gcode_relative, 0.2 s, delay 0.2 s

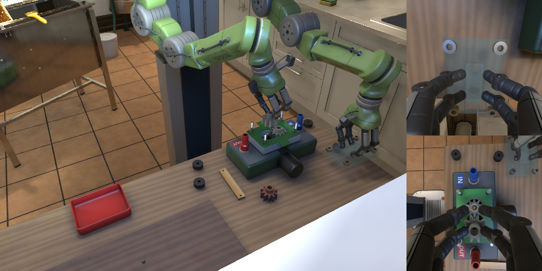R 487 0 1040, 0 37 -93, 100 0 0, 13, tips 18 -15 146, 18 14 146, -18 16 147, -18 -16 147. L 635 184 930, 0 -1 -100, -100 -1 0, 24, tips 18 20 146, 18 -20 146, -18 -20 146, -18 19 146. Base. Camera 1087 -517 1548, -71 34 -61, 45 89 -3

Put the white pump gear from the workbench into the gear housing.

T1 G91 G1 X-0.6 Y-0.9 Z-15.0 A0.0 B0.1 C0.0 S13.4
T1 M100 (middle) 0.0 -1.1 -1.1
T2 G91 G1 X0.0 Y0.0 Z0.0 A0.0 B0.0 C0.0 S8.8
